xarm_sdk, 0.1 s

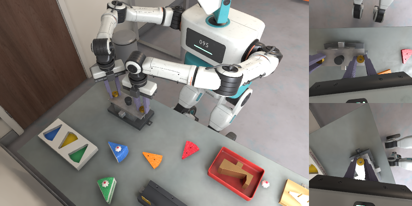R 527 -188 90, 0 0 -100, -93 38 0, 29. L 497 -32 90, 0 0 -100, -30 95 0, 29. Camera 833 434 832, -41 -47 -78, -72 70 -5
right.set_servo_cartesian([527.3, -188.3, 89.9, 179.8, 0.2, -112.2])
right.set_gripper_position(191)
left.set_servo_cartesian([497.2, -31.9, 90.4, -179.9, -0.2, -162.3])
left.set_gripper_position(192)

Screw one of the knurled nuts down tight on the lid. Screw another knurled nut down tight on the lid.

right.set_servo_cartesian([528.1, -189.5, 90.9, 179.8, 0.1, -112.1])
right.set_gripper_position(291)
left.set_servo_cartesian([498.5, -30.2, 91.4, -180.0, 0.2, -161.8])
left.set_gripper_position(291)
